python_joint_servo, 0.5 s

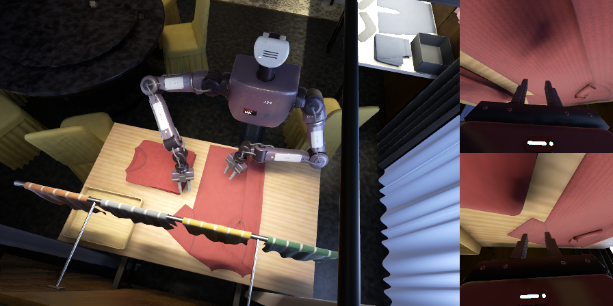R joints 15 78 -52 115 -18 -23 78, 466 -287 895, 58 21 -79, -33 94 0, 35. L joints 27 26 -81 116 -21 -71 71, 322 -82 890, 42 -31 -85, 60 80 1, 35. Torso joints 820. Base. Camera 881 -11 2265, -45 -6 -89, -22 98 4
right.servo_j([0.261, 1.360, -0.915, 2.003, -0.311, -0.403, 1.354])
right.gripper.move(0.035)
left.servo_j([0.479, 0.457, -1.416, 2.026, -0.370, -1.234, 1.242])
left.gripper.move(0.035)
torso.move(0.820)
base.move(0.000, 0.000, 0.000)

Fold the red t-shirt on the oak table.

right.servo_j([0.422, 1.151, -0.900, 1.754, -0.456, -0.490, 1.442])
left.servo_j([0.631, 0.337, -1.789, 2.033, -0.142, -1.305, 1.278])
